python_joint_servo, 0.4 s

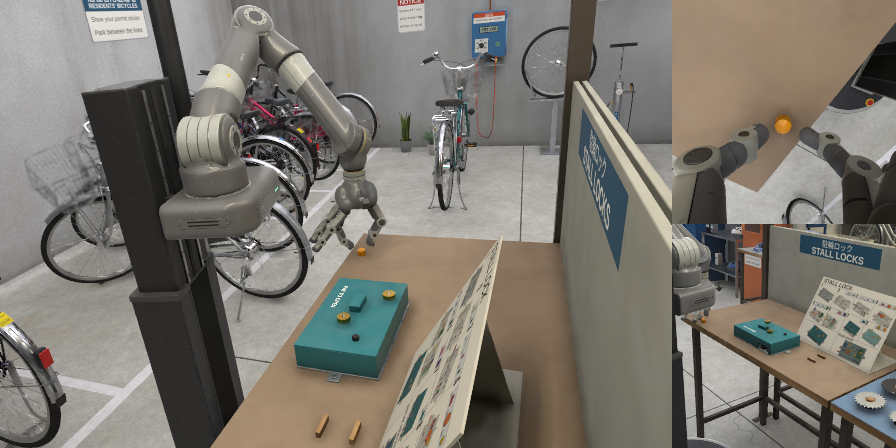R joints -89 53 -58 137 68 50 117, 348 206 45, 0 0 -100, -95 -30 0, 34, tips 0 -30 176, 30 125 157, 0 28 178, -30 124 157. Torso joints 851. Base. Camera 490 -1008 599, -15 91 -38, 99 12 -10
arm.servo_j([-1.560, 0.922, -1.014, 2.389, 1.182, 0.881, 2.037])
arm.gripper.move(0.034)
arm.move_thumb(0.000, -0.030, 0.176)
arm.move_index(0.030, 0.125, 0.157)
arm.move_middle(0.000, 0.028, 0.178)
arm.move_ring(-0.030, 0.124, 0.157)
torso.move(0.851)
base.move(0.000, 0.000, 0.000)

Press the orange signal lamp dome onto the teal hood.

arm.servo_j([-1.529, 0.961, -0.965, 2.379, 1.255, 0.868, 1.995])
arm.move_thumb(0.000, -0.029, 0.176)
arm.move_ring(-0.030, 0.125, 0.157)
